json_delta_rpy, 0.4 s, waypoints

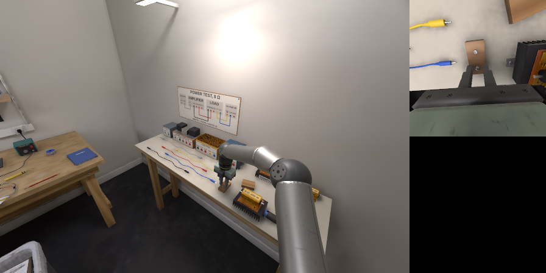R 664 147 43, 0 0 -100, -53 -85 0, 22. Base. Camera 23 163 684, 87 12 -47, 14 -99 0

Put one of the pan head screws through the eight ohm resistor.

{"arm": {"position": {"x": -0.5, "y": 0.9, "z": -9.0}, "rotation": {"roll": 0.1, "pitch": -0.1, "yaw": 0.0}}, "base": {"forward": -0.2, "left": 0.1, "turn_left": 0.0}}
